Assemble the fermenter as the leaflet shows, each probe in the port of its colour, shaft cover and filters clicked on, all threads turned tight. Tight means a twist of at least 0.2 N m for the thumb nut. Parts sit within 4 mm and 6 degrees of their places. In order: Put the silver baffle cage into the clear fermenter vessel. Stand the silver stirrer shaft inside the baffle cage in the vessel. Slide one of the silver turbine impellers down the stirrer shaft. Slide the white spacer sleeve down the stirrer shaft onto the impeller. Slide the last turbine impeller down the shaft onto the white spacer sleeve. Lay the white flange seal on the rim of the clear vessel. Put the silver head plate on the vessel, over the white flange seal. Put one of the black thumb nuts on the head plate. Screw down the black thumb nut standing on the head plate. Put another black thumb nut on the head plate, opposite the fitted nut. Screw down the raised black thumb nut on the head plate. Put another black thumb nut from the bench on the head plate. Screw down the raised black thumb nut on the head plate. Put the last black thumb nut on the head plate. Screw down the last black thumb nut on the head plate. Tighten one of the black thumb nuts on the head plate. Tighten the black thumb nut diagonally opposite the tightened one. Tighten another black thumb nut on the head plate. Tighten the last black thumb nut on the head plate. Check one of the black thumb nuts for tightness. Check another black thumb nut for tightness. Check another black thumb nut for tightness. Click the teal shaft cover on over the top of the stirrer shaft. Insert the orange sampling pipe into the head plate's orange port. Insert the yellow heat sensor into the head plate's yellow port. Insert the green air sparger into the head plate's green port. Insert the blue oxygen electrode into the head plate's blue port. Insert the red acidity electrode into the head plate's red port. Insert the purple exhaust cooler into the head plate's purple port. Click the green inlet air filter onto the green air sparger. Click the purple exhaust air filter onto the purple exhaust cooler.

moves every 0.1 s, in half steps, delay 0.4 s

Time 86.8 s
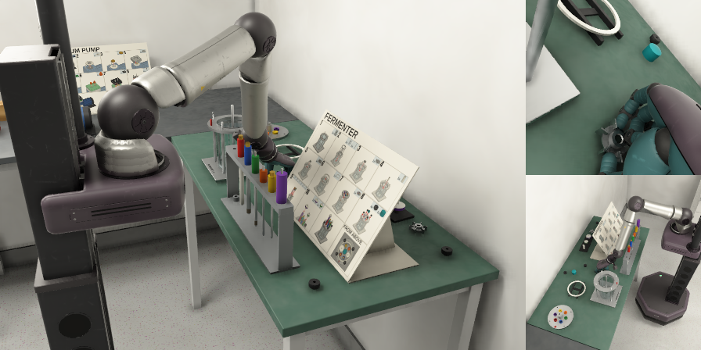C526 R511679605500600505571497571017t517523606i517566607m506544573r490540565l479539559e494551537

Rm500500497r500500497l500500498
hold
Rm500500497r500501498l500501498
hold
hold
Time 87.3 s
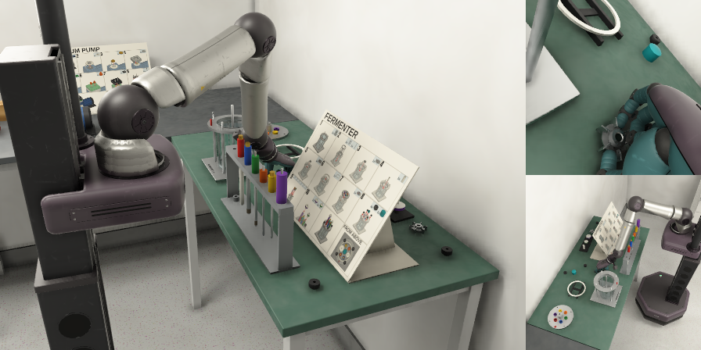C526 R511679605500600505571497571015t517525606i518567608m506544568r490540561l479539555e494551537

R498496499m500501498r499501499l500501499
R498494499
R498490499
R498484499r500501499
R500478497
R500476497
R500480497
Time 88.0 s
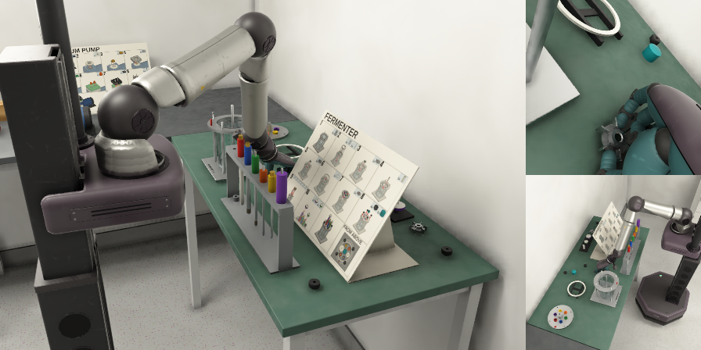C526 R511678605500600505571497571016t517525607i518567608m506545564r490541558l478541552e494551538

hold
hold
hold
hold
R500476497
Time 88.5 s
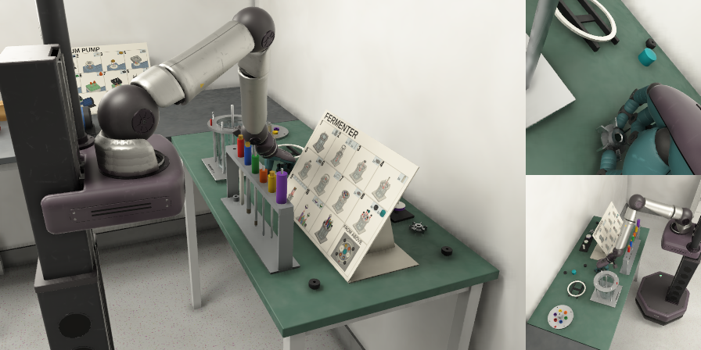C526 R511675605500600505571496571016t517525607i518567608m506545563r490542557l478541552e494548537

R498452496
R498416496e465428489
R497390497e446404487
R493370502e425390487
R485362506e405388489
R473362514e386394497
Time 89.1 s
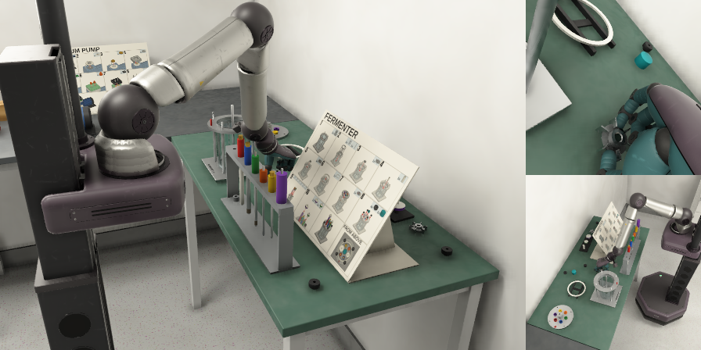C526 R511671605500600505571497571016t517525607i518567608m506545563r490542557l478541552e493545536

R460366527500498500500
R443376541
R429388555
R415404565500498500500
R406418570499498502500
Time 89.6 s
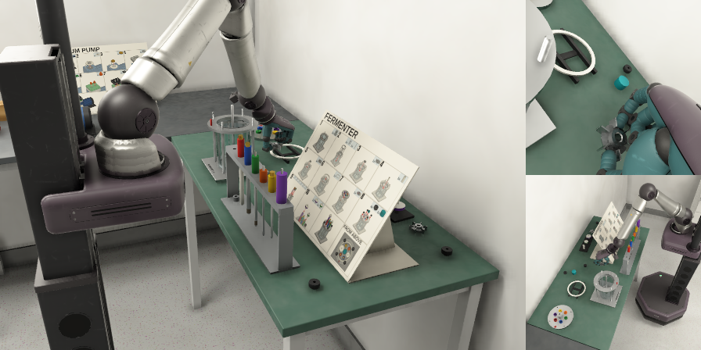C526 R509647607500600505571497571016t517525607i518567608m506545563r490542557l478541552e479526534

R399428572499496502500t499502498r500501499
R397432575
R401440574
R408452567
R432480548500498500500e488516524
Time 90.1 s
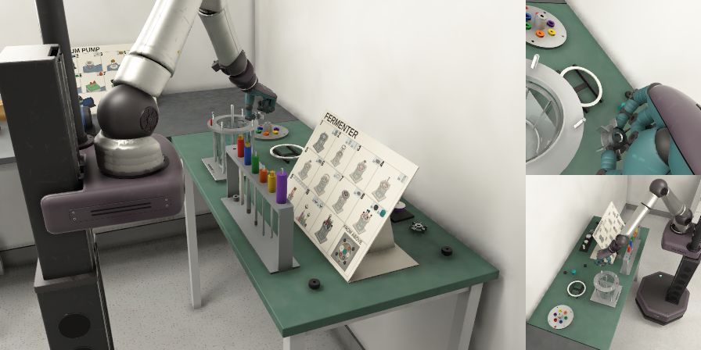C526 R494627618500600505570496572016t517525607i518567608m506545563r490542557l478541552e465515532

R457504530
R479514513
hold
R496504499
hold
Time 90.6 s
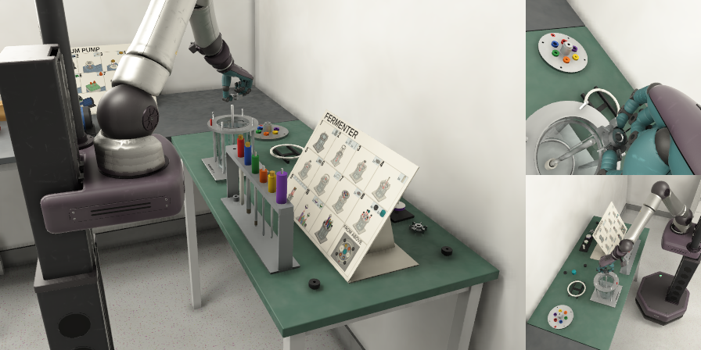C526 R477618631500600505568497573016t517525606i518567608m506545563r490543556l478541552e460515534

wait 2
R497506497501500498500
R497516497503500497500
R497522497
R497524497
R497522497501500498500
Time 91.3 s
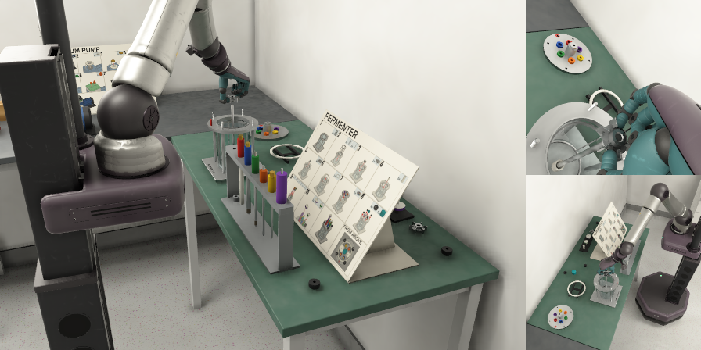C526 R476620633500600505568497573016t517525606i518567608m506545563r490543556l478541552e460517536

R498522496
hold
hold
hold
hold
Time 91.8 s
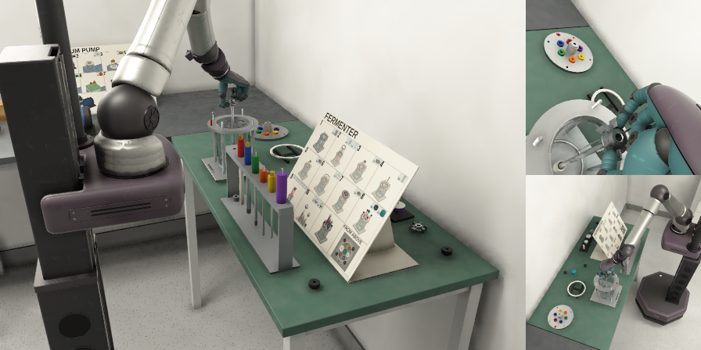C526 R475624633501600506568495573016t517525606i518567608m506545563r490543556l478541552e458518538

R500514497
R500530497
R498540499498500499500
R498542499
R498540499
